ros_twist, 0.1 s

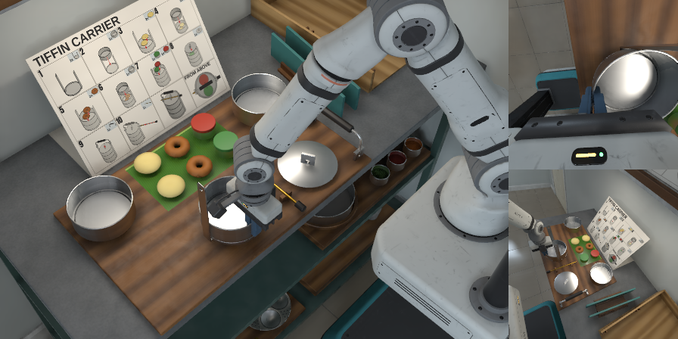R 359 331 51, 0 0 -100, 100 -2 0, 3. Base. Camera -125 806 1105, 44 -43 -79, -70 -71 0

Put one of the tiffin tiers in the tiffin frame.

twist: {linear: {x: 0.000, y: 0.000, z: 0.000}, angular: {x: 0.00, y: 0.00, z: 0.00}}
gripper: {position: 0.018}
cmd_vel: {linear: {x: 0.000, y: 0.000}, angular: {z: 0.00}}
